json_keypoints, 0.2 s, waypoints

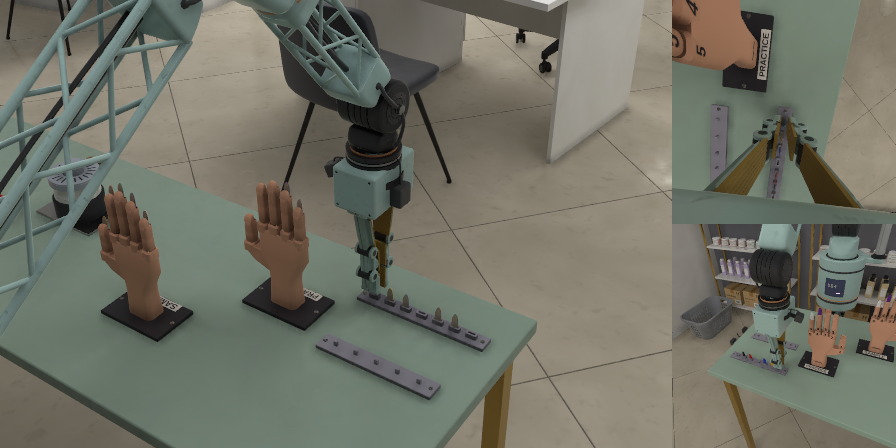R 890 -25 893, 0 0 -100, 100 0 0, 13. Camera -165 -738 1869, 66 50 -56, 58 -81 -3
{"arm": {"points": [890.6, -25.6, 1013.3, 873.9, -25.4, 893.4, 906.9, -25.5, 893.3]}}

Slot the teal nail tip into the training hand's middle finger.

{"arm": {"points": [890.6, -25.6, 1013.3, 880.3, -25.4, 893.3, 900.3, -25.5, 893.3]}}
